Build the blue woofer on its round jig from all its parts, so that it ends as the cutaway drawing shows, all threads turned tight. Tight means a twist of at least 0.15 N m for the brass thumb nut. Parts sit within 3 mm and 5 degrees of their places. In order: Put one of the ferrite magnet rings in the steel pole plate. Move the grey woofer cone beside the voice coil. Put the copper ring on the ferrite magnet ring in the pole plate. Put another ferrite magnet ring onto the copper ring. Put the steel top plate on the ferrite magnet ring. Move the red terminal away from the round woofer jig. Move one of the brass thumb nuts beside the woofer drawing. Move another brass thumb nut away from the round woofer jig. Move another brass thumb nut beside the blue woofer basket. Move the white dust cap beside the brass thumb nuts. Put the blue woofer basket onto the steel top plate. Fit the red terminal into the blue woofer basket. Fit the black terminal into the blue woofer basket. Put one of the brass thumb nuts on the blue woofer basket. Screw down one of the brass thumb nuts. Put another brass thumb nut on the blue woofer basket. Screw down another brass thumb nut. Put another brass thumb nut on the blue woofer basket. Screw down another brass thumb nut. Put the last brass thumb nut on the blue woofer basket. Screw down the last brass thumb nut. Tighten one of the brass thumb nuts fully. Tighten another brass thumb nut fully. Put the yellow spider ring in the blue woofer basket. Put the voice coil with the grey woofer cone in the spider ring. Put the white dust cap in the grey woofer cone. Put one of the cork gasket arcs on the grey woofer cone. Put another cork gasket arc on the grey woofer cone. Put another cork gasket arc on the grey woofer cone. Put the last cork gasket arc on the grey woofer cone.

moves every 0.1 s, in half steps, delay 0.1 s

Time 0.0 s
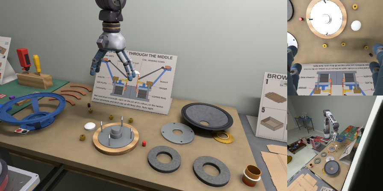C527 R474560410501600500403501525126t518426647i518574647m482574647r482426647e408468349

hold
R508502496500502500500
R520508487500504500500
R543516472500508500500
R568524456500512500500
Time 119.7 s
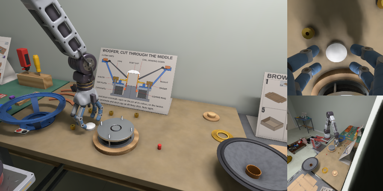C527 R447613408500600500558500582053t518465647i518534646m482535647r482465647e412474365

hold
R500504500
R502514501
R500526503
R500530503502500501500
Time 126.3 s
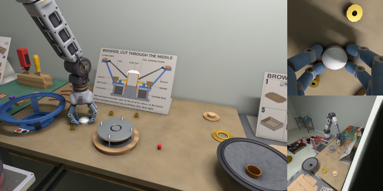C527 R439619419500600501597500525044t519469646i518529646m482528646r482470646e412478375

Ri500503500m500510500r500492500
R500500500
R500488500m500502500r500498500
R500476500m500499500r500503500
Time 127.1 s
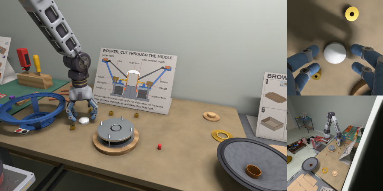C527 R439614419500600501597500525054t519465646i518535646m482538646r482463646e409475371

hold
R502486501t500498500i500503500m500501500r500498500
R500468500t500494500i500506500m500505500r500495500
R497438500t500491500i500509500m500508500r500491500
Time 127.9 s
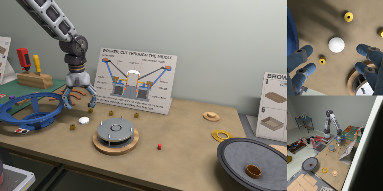C527 R436598419500600501595500530079t519452646i518547646m482547646r482453646e401470360

R398476499497442500500t500489500i500511500m500511500r500488500
R388488499500436500500i500508500m500508500
R387492498500434500500
R385500497499434502500
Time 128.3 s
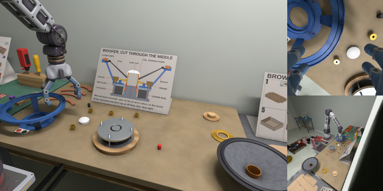C527 R417592419501600500576499565105t519439647i518560647m482560646r482439647e392467352

R387506498499434502500
R401510499500442503500
R421514499500454503500
R450520500500470503500
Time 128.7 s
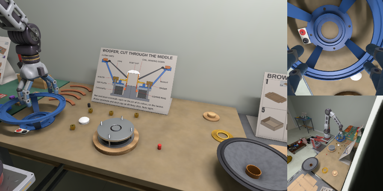C527 R394592418501600500540500592108t519438647i518562647m482562646r482438647e386466349

R474524501499486502500
R493516500499496502500
R498506499
hold
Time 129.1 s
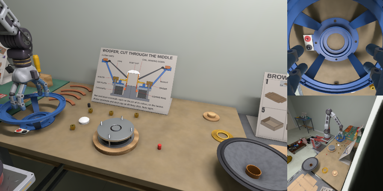C527 R387596418501600499526500596108t519438647i518562647m482562646r482438647e385467352

hold
R499514504
R500532507502500501500
R499554504
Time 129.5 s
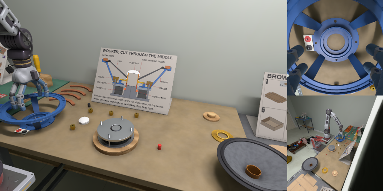C527 R387597418500600500526500596108t519438647i518562647m482562646r482438647e385467353

R500566500
R500574500
R500568500
R500552500
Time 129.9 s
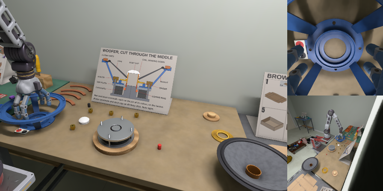C527 R387610419500600500526500597108t519438647i518562647m482562646r482438647e385470365

R501534498
R500516500
hold
hold
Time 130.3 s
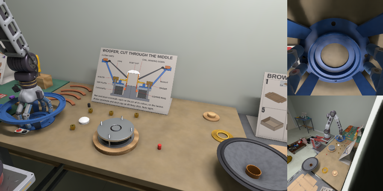C527 R387618419500600500526500597108t519438647i518562647m482562646r482438647e386473373

hold
Rt500503500i500498500m500498500r500502500
Rt500506500i500495500m500494500r500505500
Ri500495500r500505500
Ri500495500m500494500r500505500
Ri500495500m500494500r500505500
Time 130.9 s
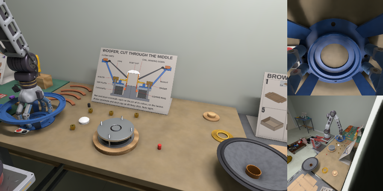C527 R387618419500600500526500597099t519443647i518558647m482557646r482442647e386473373

Rt500501500i500495500m500494500r500505500
Rt500502500i500495500m500494500r500505500
Rt500503500i500495500m500494500r500505500
Rt500504500i500495500m500499500r500501500
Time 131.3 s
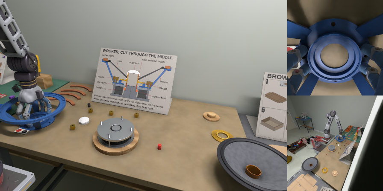C527 R387618419500600500526500597092t519445647i518552646m482551646r482446646e386473373

Rt500504500i500495500
Rt500504500i500499500
Rt500507500i500488500m500487500r500513500
Rt500522499i500466496m500465496r500536497
Rt500536494i500447486m500447486r500554487
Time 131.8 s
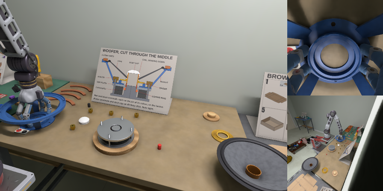C527 R387618419500600500526500597084t519449646i518549646m482550646r482448646e386473373

Rt499539492i500444482m500443482r500558483
Rr500558483
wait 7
R501498498
R501488498
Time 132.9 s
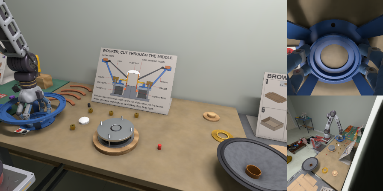C527 R387618419500600500526500597079t520452646i518546647m482549646r482448646e385473373

R500478500
R499468502
R499468502
R500474500
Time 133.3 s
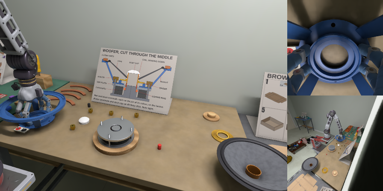C527 R387615419500600500526500597079t520452646i518546647m482549646r482448646e385472370

hold
hold
hold
R512492497
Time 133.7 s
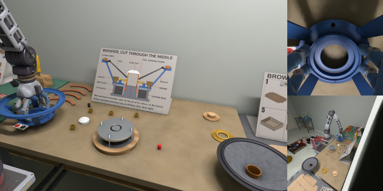C527 R387612419500600500526500597079t520452646i518546647m482549646r482448646e385471367

R526486492
R549476484
R570470480
R593462472
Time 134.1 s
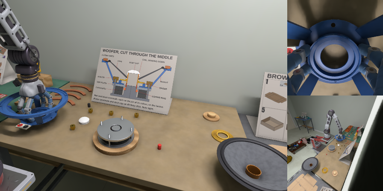C527 R392610417499600500526500597079t520452646i518546647m482549646r482448646e387470364

R604460468498498499500t498537493i501446482m501443482r501559483
R611462465
R612466467i501446482m501444482r501558484
R615468466i501446482m501444482r501557484
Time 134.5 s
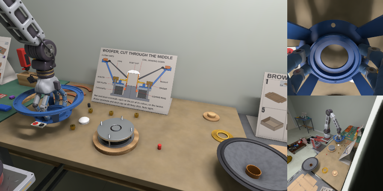C527 R413603411499600500525500597078t520452646i518546647m482549646r482449646e393467355

R617470467i501446482m501444482r501558484
R616474465i501446482m501444482r501558483
R616478465i501446482m501444482r501558484
R618484466i501446482m501444482r501558484
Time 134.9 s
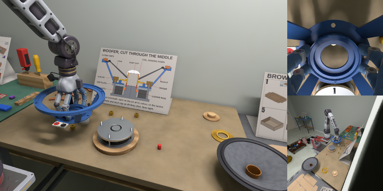C527 R437597404499600500525500597078t520452646i518546647m482549646r482448646e398467351

R618488466i501447482m501444482r501558484
R618490466i501447482m501444482r501558484
R612494467i501447482m501444482r501558484
R598498473i501447482m501444482r501558484
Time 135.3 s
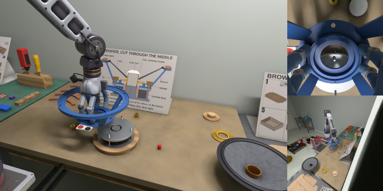C527 R461595397499600500525500597078t520452646i518546647m482549646r482448646e408469352

R576502479500498497500i502447482m502444482r502558484
R545510486i502447482m502444482r502558484
R522516494i502447482m502444482r502558484
R506512499i502447482m502444482r502558484
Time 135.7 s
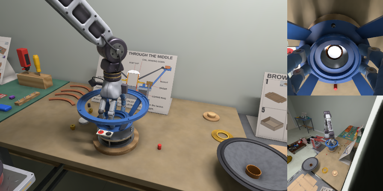C527 R477596392500600500524500597078t519452646i518546647m482549646r482448646e417472353

Ri502447482m502444482r502558484
Ri502447482m502444482r502558484
Ri502447482m502444482r502558484
Ri502447482m502444482r502558484
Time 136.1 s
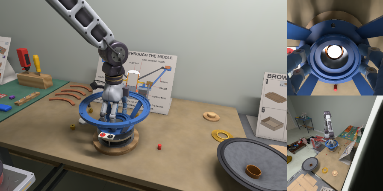C527 R478598392500600500524500597078t519452646i518546647m482549646r482448646e419473354

R502498501498502499500i502447482m502444482r502558484
R502500501i502447482m502444482r502558484
R500504500i502447482m502444482r502558484
R500506500i502447482m502444482r502558484
R500508500i502447482m502444482r502558484
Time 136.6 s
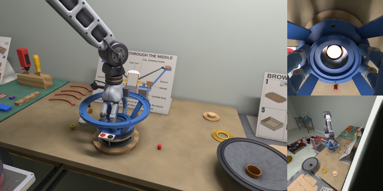C527 R478599392501600499525501597078t519452646i518546647m482549646r482448646e419473354

R500508500i502447482m502444482r502558484
Ri502447482m502444482r502558484
Ri502447482m502444482r502558484
Ri502447482m502444482r502558484
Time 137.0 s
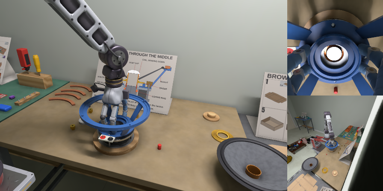C527 R478601392501600499525501597078t519452646i518546647m482549646r482448646e420474355

Ri502447482m502444482r502558484
R500498500i502447482m502444482r502558484
R500504500i502447482m502444482r502558484
R500510500i502447482m502444482r502558484
R500512500i502447482m502444482r502558484
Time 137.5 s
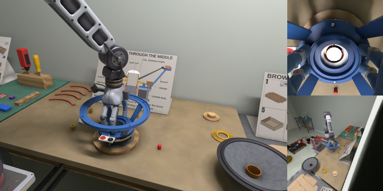C527 R478602392501600499525501597078t520452646i518546647m482549646r482448646e421474355

R500510500i502447482m502444482r502558484
R500504500i502447482m502444482r502558484
Ri502447483m502443482r502558484
Ri502447482m502444482r502558484
Ri502447482m502444482r502558484
R500504500t499528496i502458490m502456490r502545492
Rt499510500i501485499m501484500r501516500
Rt500499500i500500501m500500501r500500501
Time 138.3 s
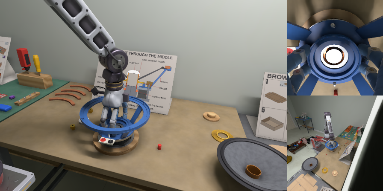C527 R478604392501600499525500597080t520451646i518547646m482549647r482447646e422475356

Rr500499500
Ri500500501m500501500
Rt499500500i500500499
Rt500498500i500502500m500502500r500498500
Rt500493500i500508500m500506500r500494500
Rt500490500i500512500m500510500r500490500
Rt499492500i500513499r500493500
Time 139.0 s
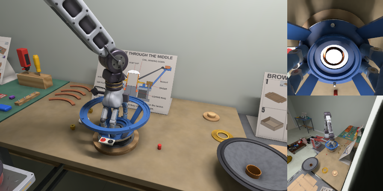C527 R478604392501600499525500597092t519444646i518553647m482555647r482442646e422475356

Rt499497500i500511499m500503500r500498500
Ri500506499r500502500
R500500500t500501500i500499500
R500490500i500496500r500502500
